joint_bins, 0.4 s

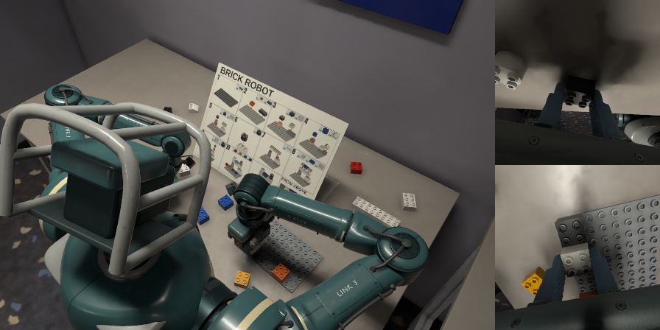R joints 93 23 -89 127 -86 90 18, 286 -36 42, -1 0 -100, 100 -6 -1, 31. L joints 106 65 -116 135 110 -97 48, 217 272 17, -49 16 -86, -32 -95 1, 31. Torso joints 258. Base. Camera -72 -341 856, 50 44 -74, 64 -76 -2

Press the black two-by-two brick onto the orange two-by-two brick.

131 128 131 129 132 130 129 97 128 128 128 128 128 128 128 48 128 128 128 128
